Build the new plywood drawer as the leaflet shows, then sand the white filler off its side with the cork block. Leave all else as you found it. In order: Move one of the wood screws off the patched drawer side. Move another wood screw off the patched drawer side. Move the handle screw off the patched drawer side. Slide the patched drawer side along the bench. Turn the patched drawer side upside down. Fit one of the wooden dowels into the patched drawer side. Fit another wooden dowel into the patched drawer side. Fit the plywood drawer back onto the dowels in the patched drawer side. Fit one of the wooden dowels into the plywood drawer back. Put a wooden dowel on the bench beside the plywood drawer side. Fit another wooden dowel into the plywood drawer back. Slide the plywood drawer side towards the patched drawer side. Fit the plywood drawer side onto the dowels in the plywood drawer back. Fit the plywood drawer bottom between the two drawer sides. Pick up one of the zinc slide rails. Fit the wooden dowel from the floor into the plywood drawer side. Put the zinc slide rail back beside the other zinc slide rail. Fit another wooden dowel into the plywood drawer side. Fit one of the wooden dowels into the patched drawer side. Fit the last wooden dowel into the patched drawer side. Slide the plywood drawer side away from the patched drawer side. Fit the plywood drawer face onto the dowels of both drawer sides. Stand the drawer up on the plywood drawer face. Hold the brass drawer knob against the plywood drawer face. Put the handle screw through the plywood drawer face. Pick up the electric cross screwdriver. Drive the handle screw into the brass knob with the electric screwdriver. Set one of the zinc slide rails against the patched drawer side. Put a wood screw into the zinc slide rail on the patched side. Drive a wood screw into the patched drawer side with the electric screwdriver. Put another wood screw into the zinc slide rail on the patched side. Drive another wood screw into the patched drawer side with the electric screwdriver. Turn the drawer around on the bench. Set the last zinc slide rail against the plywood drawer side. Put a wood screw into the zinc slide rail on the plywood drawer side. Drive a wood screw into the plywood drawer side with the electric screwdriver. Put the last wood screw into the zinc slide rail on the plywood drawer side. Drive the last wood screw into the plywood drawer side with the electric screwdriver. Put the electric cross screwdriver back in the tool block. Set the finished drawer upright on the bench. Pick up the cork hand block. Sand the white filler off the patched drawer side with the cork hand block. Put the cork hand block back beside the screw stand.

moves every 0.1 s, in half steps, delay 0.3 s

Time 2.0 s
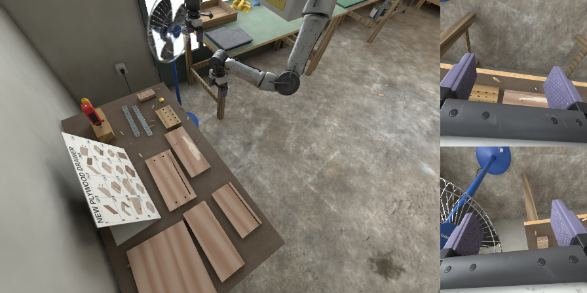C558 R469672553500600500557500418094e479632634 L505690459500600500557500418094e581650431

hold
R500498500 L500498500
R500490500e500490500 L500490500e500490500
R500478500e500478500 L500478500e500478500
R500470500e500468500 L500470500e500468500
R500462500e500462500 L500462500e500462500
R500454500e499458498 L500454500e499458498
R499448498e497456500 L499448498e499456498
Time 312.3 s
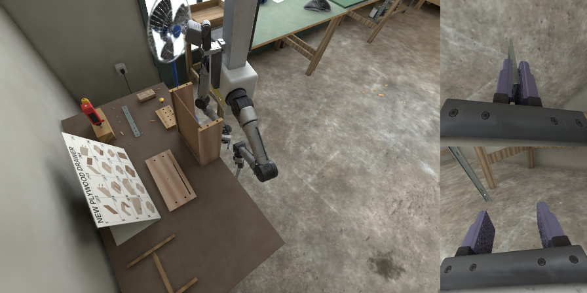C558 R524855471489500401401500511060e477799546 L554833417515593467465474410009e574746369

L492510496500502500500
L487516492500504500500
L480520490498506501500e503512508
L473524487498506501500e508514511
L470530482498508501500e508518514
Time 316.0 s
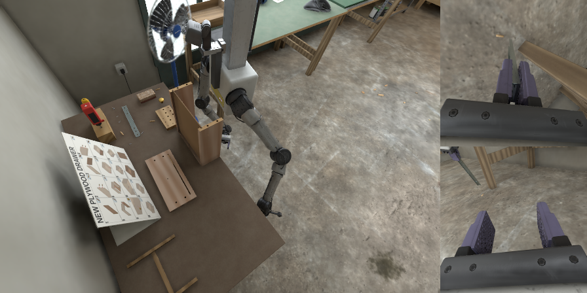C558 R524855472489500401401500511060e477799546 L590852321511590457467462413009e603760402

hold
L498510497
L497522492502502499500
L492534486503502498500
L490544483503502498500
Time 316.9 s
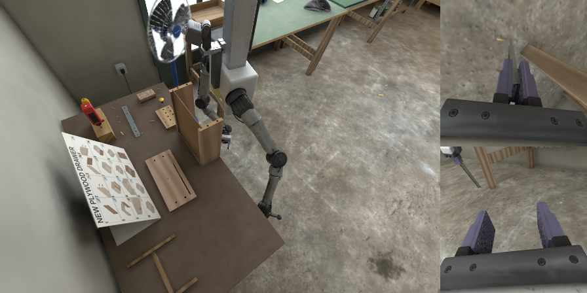C558 R524855472489500401401500511060e477799546 L590859318512590459466465413009e596764398

L500528497
L500524503502498499500
L497512510503492498500
L496502518506482498500
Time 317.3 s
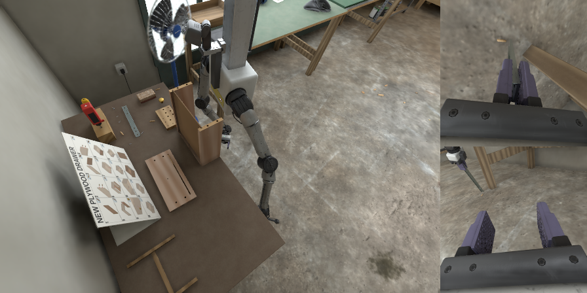C558 R524855471489500401401500511060e477799546 L588868315511591460464467413009e584770393

L495496526510474497500
L492494530512468496500
L489494533513462498500
L487494537516458498500
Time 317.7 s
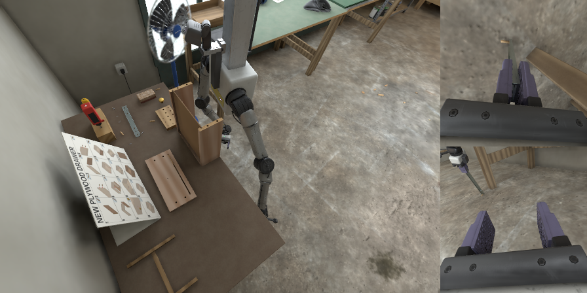C558 R524855472489500401401500511060e477799546 L588871317515592464469469410009e580772393

L483494537517456500500
L482494536518456501500
L485496531514462502500
L491498522511470502500
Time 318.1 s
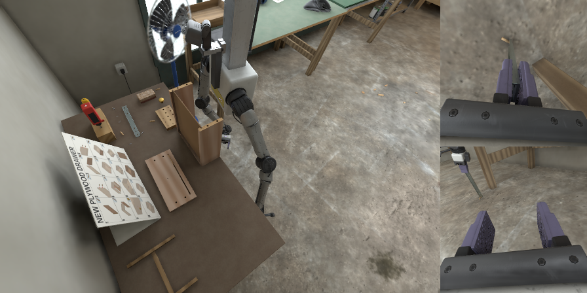C558 R524855472489500401401500511060e477799546 L586870324524594476491478403009e583772394

L497500512
L500498503503494500500
L499498498
hold
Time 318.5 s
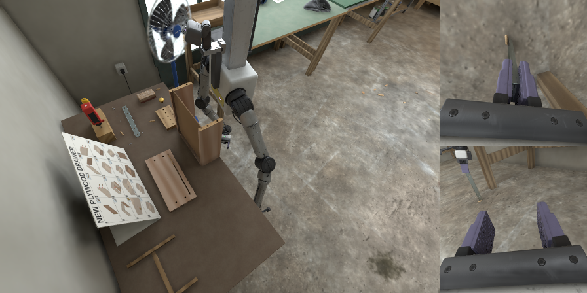C558 R524855471489500401401500511060e477799546 L583870331528596497522490403009e581773394

hold
hold
L500500500
hold
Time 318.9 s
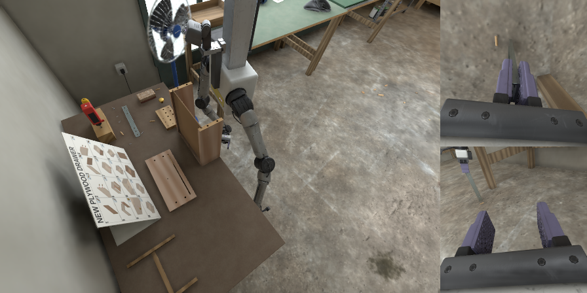C558 R524855472489500401401500511060e477799546 L583869332527596499525492404009e581773394

hold
hold
hold
hold
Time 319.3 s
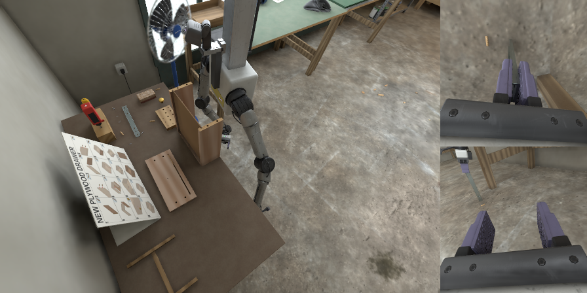C558 R524855472489500401401500511060e477799546 L582870332527596499525492404009e581773394

hold
hold
hold
hold
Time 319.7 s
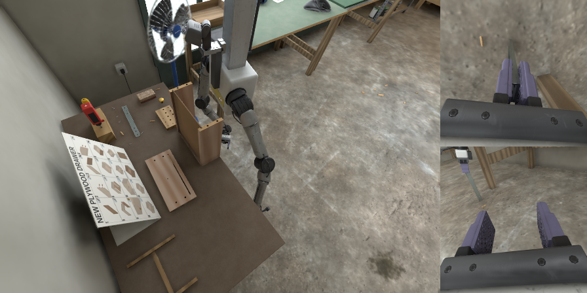C558 R524855472489500401401500511060e477799546 L582870332527596499525492404009e581773394

L493500520500492500500
L486498542500484500500
L486500555500482500500
L485500553500482500500
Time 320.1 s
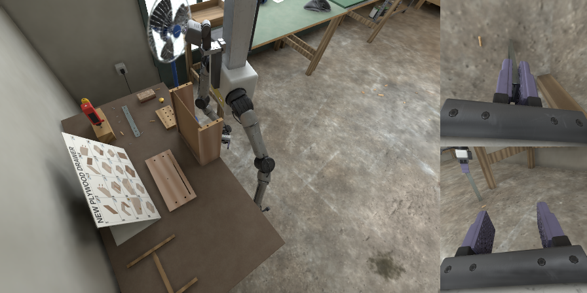C558 R524855472489500401401500511060e477799546 L582870332527596499525492404009e581773394

L483500547500484500500
L482500540500490500500
L483500535501496502500
L485500533
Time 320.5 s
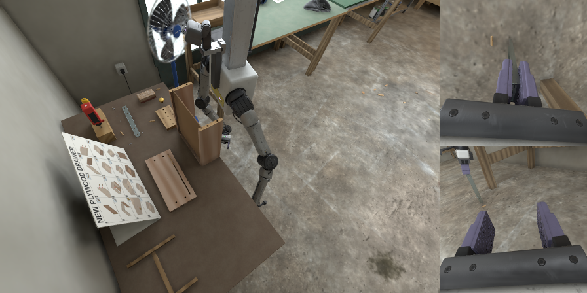C558 R524855472489500401401500511060e477799546 L579869342528596502537491407009e587773401

L486500532
L486500535503500500500
L484500536
L483500535
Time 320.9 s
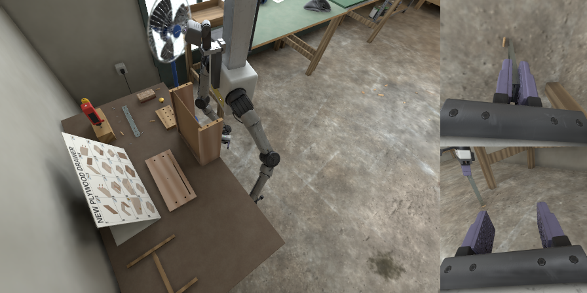C558 R524855471489500401401500511060e477799546 L576869350527596503541492409009e591774406

L483500535
L483500535
L484500536e507508527
L484500536
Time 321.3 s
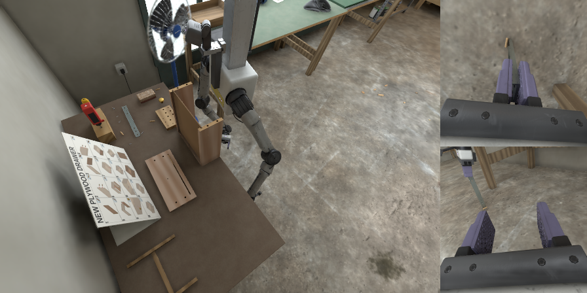C558 R524855472489500401401500511060e477799546 L572869357527596504541493409009e594774410

L483500537
L482500536
L483500535
L484500536
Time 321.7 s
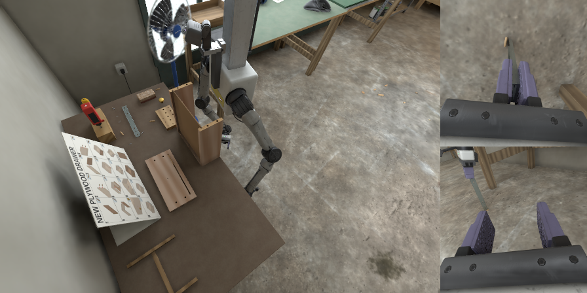C558 R524855471489500401401500511060e477799546 L569869365527596504541493409009e595776415

L484498536
L484500536
L484500536
L482500536
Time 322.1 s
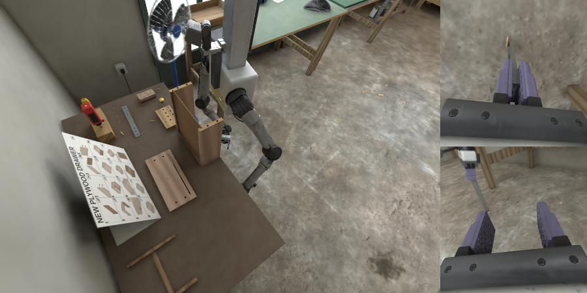C558 R524855471489500401401500511060e477799546 L565869373527596504541493409009e597776420

L482500536501500502500
L484500536
L484498536
L484500536
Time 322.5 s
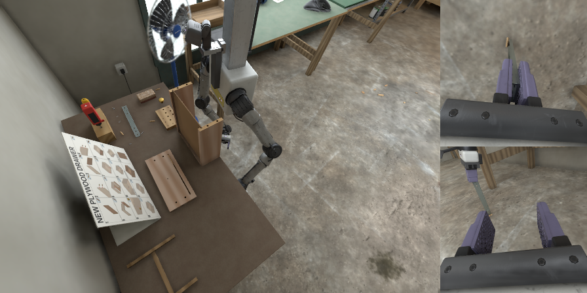C558 R524855472489500401401500511060e477799546 L562869381527596504541493409009e598777424

L483500537
L483500535
L483500535
L483500535
